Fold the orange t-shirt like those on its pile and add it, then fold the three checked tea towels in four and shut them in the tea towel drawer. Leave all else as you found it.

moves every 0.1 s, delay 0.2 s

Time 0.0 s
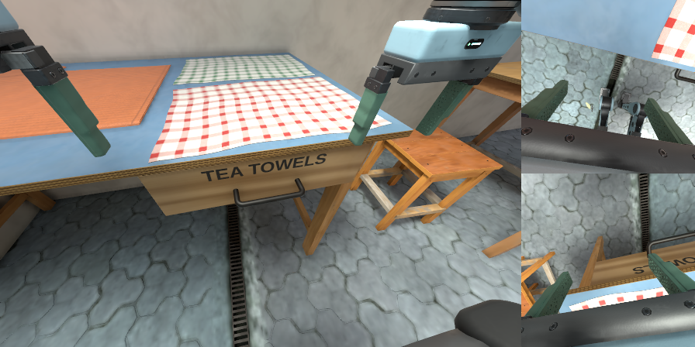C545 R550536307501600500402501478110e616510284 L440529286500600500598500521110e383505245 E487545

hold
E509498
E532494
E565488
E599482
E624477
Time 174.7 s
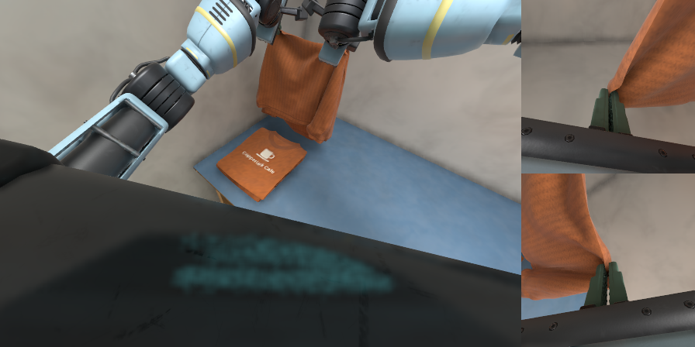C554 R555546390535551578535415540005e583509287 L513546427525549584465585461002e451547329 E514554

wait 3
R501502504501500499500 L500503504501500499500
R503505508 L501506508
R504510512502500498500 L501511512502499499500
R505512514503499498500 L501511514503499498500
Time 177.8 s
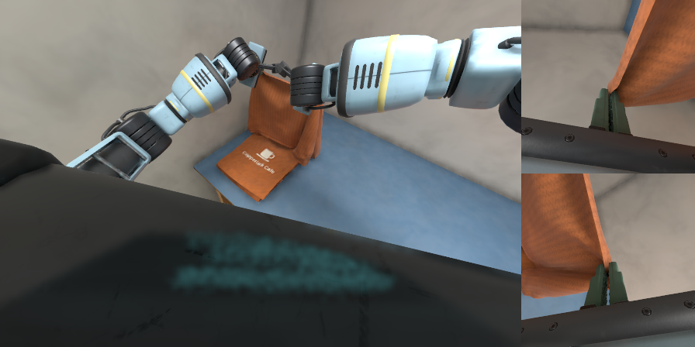C554 R543573381534551579534415540005e580519292 L499573419523549584465585460002e430569325 E514554

hold
L500499501
hold
hold
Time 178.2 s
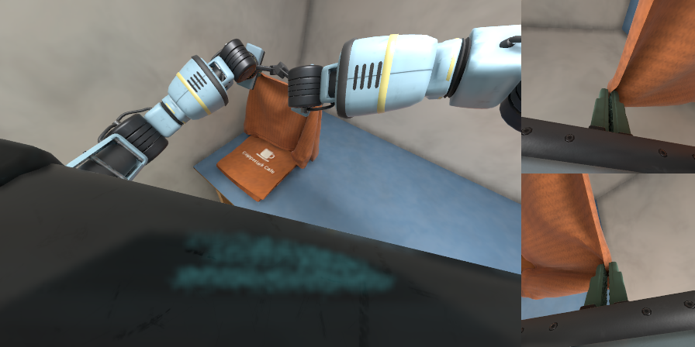C554 R542573379534551579535415540005e580519292 L498573417523549584465585460002e429570324 E514554

hold
hold
hold
hold
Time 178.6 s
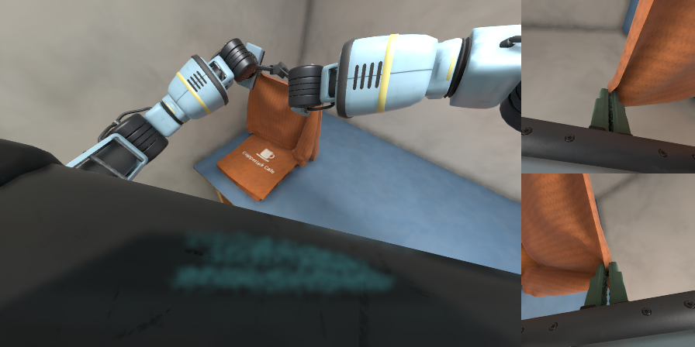C554 R542573379534551579535415540005e580519292 L498573417523549584465585460002e429570325 E514554

hold
hold
hold
hold
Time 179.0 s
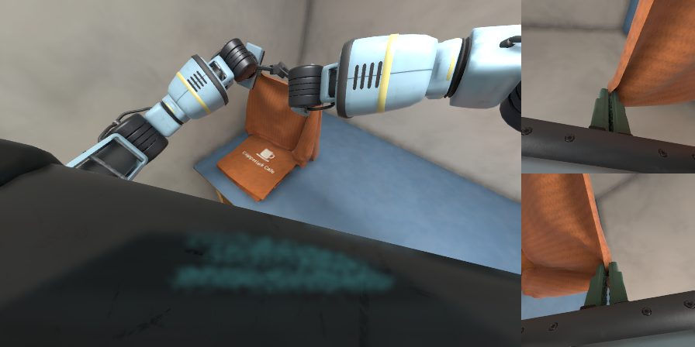C554 R542573379534551579535415540005e580519292 L498573417523549584465585460002e429570325 E514554

hold
hold
hold
hold
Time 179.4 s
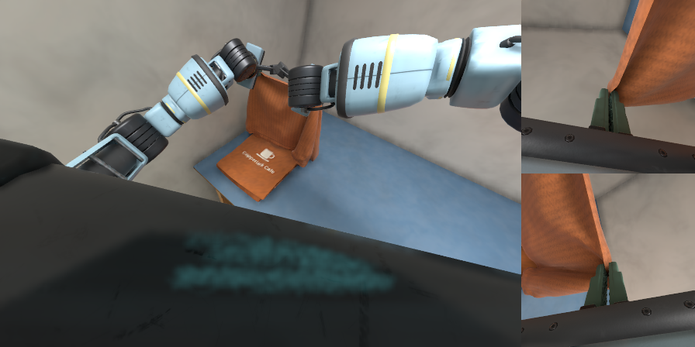C554 R542573379534551579535415540005e580519292 L498573417523549584465585460002e429570325 E514554

hold
hold
hold
hold
